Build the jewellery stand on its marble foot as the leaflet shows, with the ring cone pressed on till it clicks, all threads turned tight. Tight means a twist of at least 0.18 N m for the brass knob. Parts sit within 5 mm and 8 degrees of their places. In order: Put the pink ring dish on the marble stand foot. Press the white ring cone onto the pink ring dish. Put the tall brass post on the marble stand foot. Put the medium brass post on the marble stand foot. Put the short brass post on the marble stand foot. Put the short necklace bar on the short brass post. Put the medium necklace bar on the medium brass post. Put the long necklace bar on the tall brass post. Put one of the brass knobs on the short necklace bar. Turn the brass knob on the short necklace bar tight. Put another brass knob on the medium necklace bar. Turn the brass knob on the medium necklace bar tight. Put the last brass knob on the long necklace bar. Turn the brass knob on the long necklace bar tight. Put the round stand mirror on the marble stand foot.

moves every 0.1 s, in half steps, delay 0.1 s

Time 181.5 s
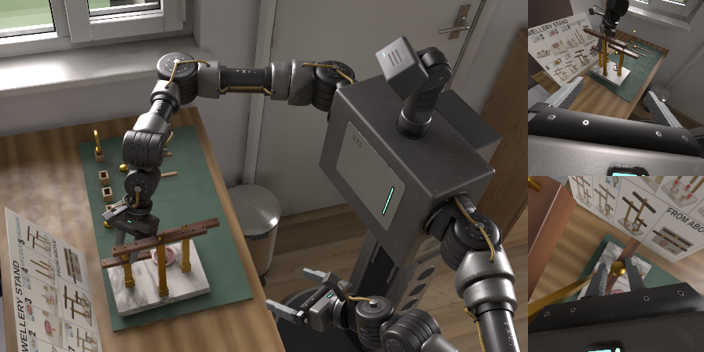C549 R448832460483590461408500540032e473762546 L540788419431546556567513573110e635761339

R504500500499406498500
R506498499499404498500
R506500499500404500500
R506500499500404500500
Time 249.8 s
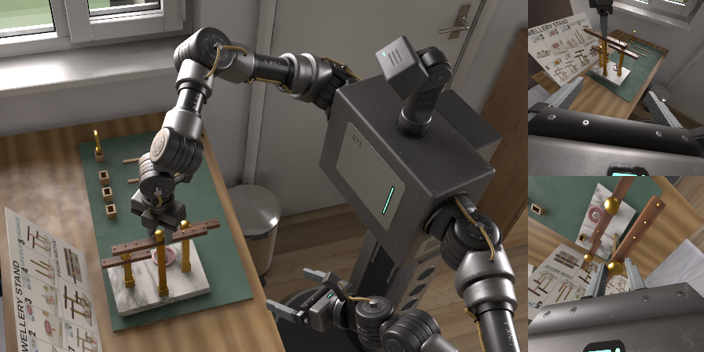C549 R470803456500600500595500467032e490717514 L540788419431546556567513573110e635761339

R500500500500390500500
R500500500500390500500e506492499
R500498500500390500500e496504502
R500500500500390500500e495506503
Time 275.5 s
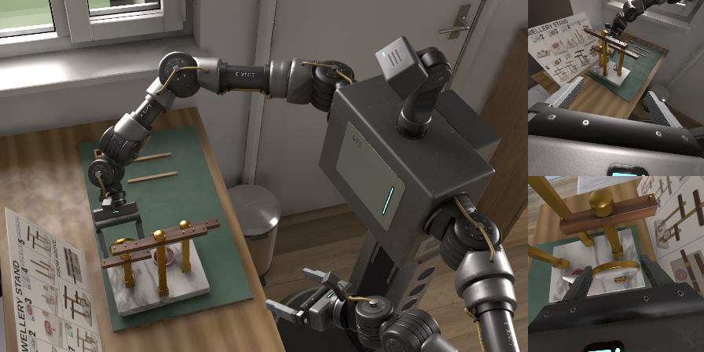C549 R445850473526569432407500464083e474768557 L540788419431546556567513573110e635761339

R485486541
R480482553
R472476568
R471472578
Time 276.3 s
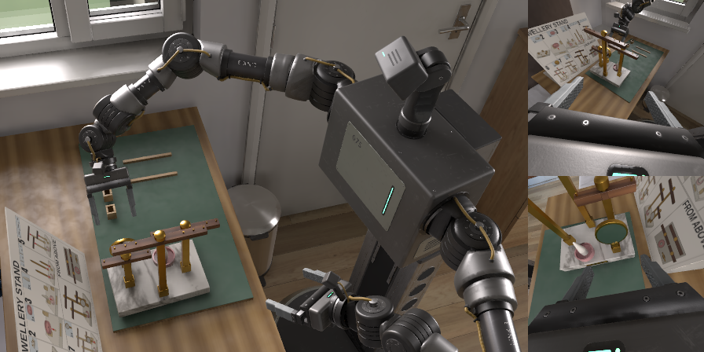C549 R436842496526568432407500464083e475762568 L540788419431546556567513573110e635761339

hold
hold
hold
hold
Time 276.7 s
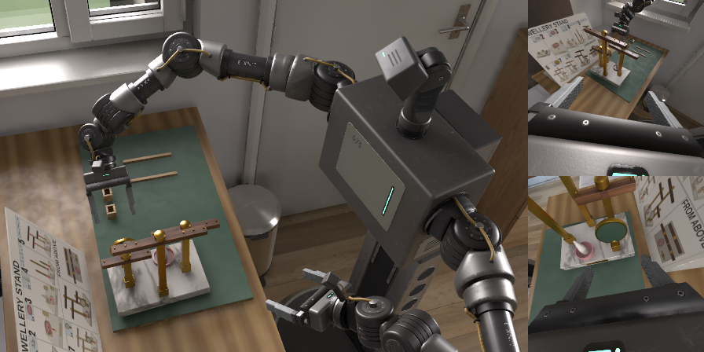C549 R436842496526569432407500464083e475762568 L540788419431546556567513573110e635761339

hold
hold
hold
hold
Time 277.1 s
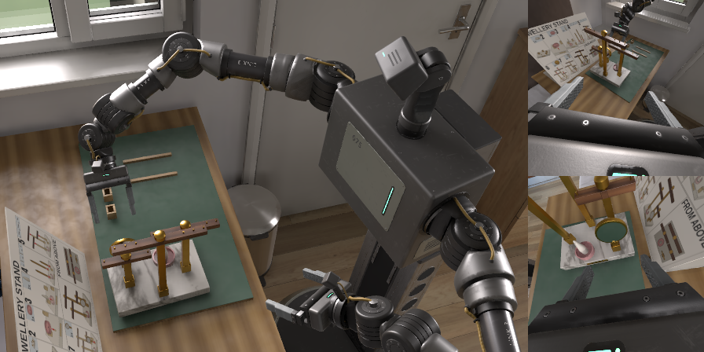C549 R436842496526569432407500464083e475762568 L540788419431546556567513573110e635761339

hold
hold
hold
hold
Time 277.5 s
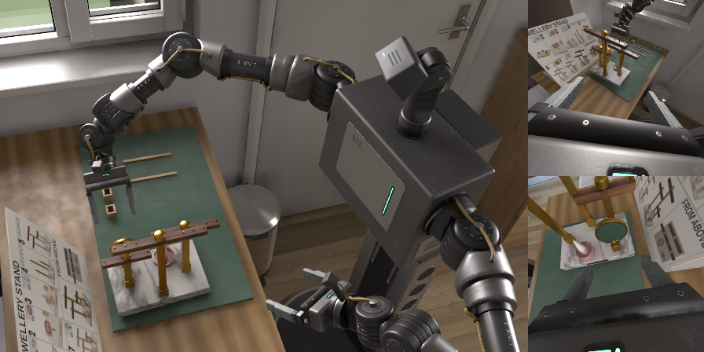C549 R436842496526569432407500464083e475762568 L540788419431546556567513573110e635761339

done
